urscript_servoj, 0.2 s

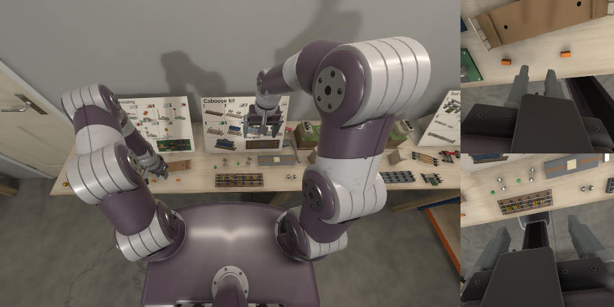R joints -14 16 4 115 0 46 14, 399 -107 328, 0 0 -100, 0 -100 0, 94. L joints 26 34 39 103 -5 4 -37, 337 323 79, 0 1 -100, -29 -96 0, 28. Torso joints 852. Base. Head 0 60. Camera 9 2 861, 50 0 -87, 0 -100 0
servoj([-0.2372, 0.2766, 0.0666, 1.9994, -0.0021, 0.7998, 0.2385]) # right
rq_move(0) # right
servoj([0.4460, 0.5972, 0.6756, 1.7925, -0.0878, 0.0768, -0.6526]) # left
rq_move(178) # left
set_torso([0.852])
set_base([0.000, 0.000, 0.0000])
set_head([0.0010, 1.0512])

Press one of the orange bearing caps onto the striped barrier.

servoj([-0.2368, 0.2765, 0.0666, 1.9996, -0.0010, 0.7994, 0.2374]) # right
servoj([0.3674, 0.5826, 0.6868, 1.8247, 0.0495, 0.0529, -0.5403]) # left
set_head([0.0030, 1.0484])
